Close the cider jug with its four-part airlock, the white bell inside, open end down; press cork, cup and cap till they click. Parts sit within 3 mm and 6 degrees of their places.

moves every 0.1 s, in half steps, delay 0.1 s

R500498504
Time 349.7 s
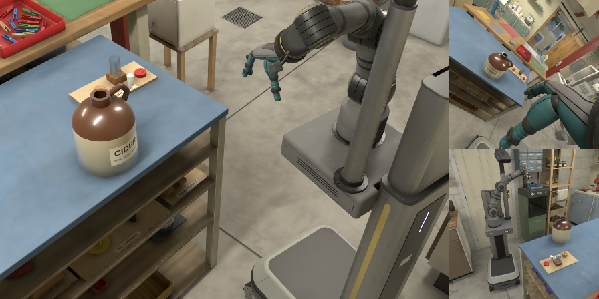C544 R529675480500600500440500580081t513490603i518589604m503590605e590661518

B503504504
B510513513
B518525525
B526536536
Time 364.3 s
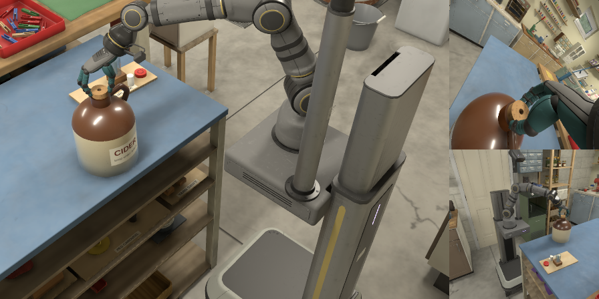C544 R434717523499600497404498471033t513514604i518560605m503560605e536661531

R500524502t503530491i499480494m501490497
R500528502
R498500502500500500500i500481494m501490497
R500496502500500498500
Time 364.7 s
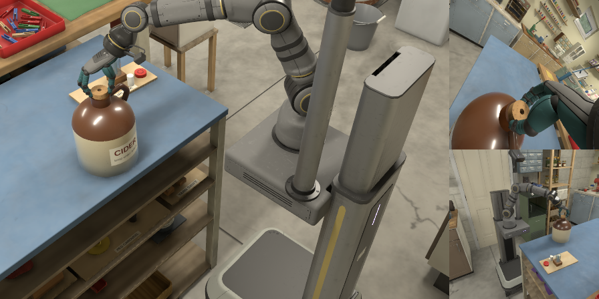C544 R434718523499600497404498471032t513514604i518560605m504559604e536661531

hold
R500500502
hold
hold
R502498502
R502494502
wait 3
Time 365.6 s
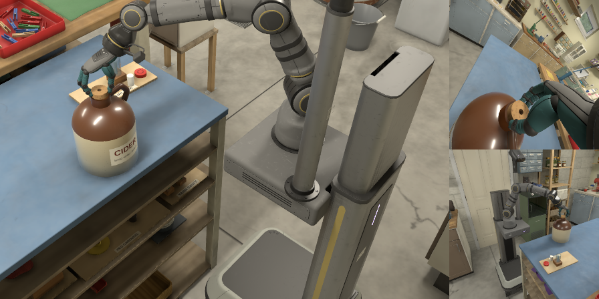C544 R434717523499600497404499471034t513514604i518560605m503559605e536661531

R500496502t501516497i499490498m500495499
R500498502t500500499i500499500m500499500
R502500502t500499500i500501500m500501500
Rt500499500i500501500m500502500
R502500502t500499500i500502500m500502500
R502498502t500498500i500502500m500503500
R500490502t500494500i500509500m500509500
R500480506t500490500i500514500m500514500
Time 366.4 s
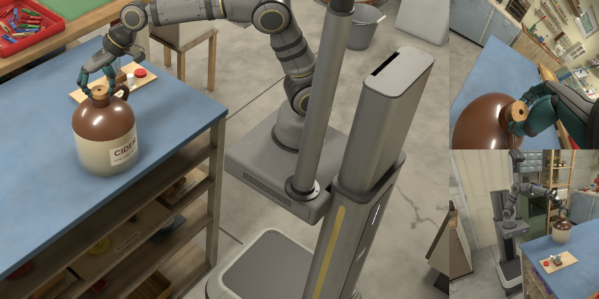C544 R434717523499600497404499471039t513511604i518563605m503562605e536661531

R500470518
R499466538500502500500t499496500i499506500m500507500
R497470564500516500500
R493480584500530500500
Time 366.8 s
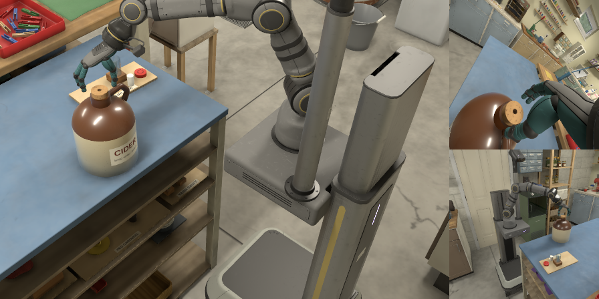C544 R434713525500600497404499471061t513502604i518576605m503576605e536661532

R494494598500540498500
R494504600502544498500
R494514602502546498500
R494520600502546500500
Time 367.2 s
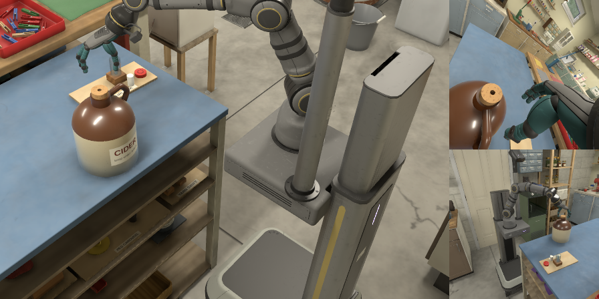C544 R433711541500600497400500491062t513502604i518576605m503577605e536661534

R494528600502546500500
R494534596502546500500
R494540594502546500500
R494542592502546500500
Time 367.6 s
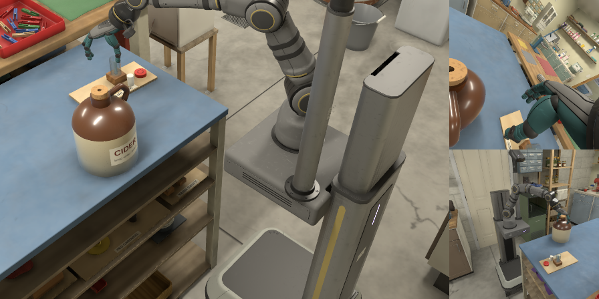C544 R432716558500600498402500519062t513502604i518576605m503577605e533662535

R494542592502546500500
R494544592502546500500
R494544592502546500500
R494544592500546500500
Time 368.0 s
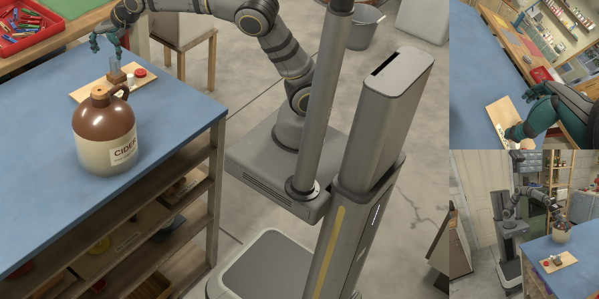C544 R431723574500600499411500545062t513502604i518576605m503577605e528666535

R494544592502544500500
R494546592502544500500
R496552590502544500500
R495554584502542500500
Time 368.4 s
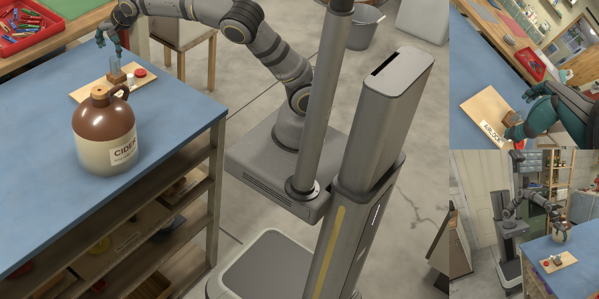C544 R430731590500600499426501568062t513502604i518576605m503577605e519673537

R497556574502528500500
R497552558
R499544542500504502500
R498534528
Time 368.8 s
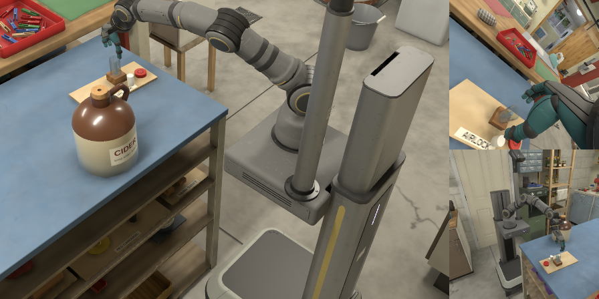C544 R429741603501600500441500580062t513502604i518576605m503577605e512682541

R498524516
R500516512
hold
R502504506
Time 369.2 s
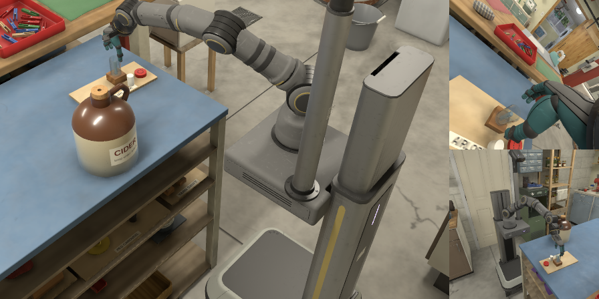C544 R429746607500600500441500581062t513502604i518576605m503577605e510685544

hold
hold
hold
R498510506t500504500i500498500m500497500
R494524510t500506500i500495500m500495500
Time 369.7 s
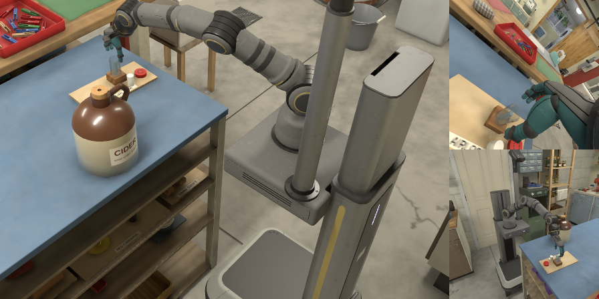C544 R429747607500600500441500581062t513502604i518576605m503577605e510685544

R494544510t500506500m500495500
R498556506t500506500i500495500m500495500e484528498
R500556502t500505500i500495500m500495500e486526494
R500550500t500505500i500495500m500495500e488522496
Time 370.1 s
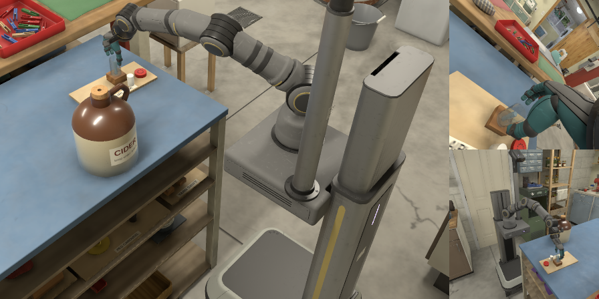C544 R428754608500600500441500581049t513509604i518570605m503570605e508690545

R500534500t500504500i500495500m500495500
R502520502t500504500i500495500m500495500
R502510502t500504500i500495500m500495500
Rt500504500i500495500m500495500
